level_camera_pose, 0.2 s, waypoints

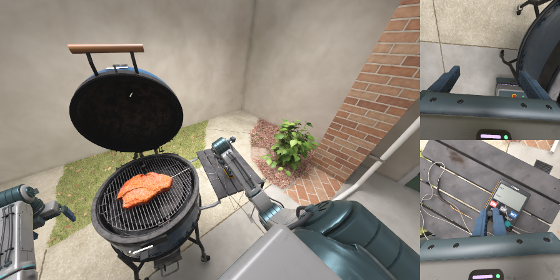R 105 585 587, 26 89 38, 82 1 -58, 10. L -649 637 266, 0 100 0, 83 0 56, 110. Camera 656, 0 58 81, 100 0 0
R526646397526589538582501442010 L338659316500600500583500556110

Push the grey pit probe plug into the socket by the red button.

R526649397524591533581500442000 L338659317500600500583500556110
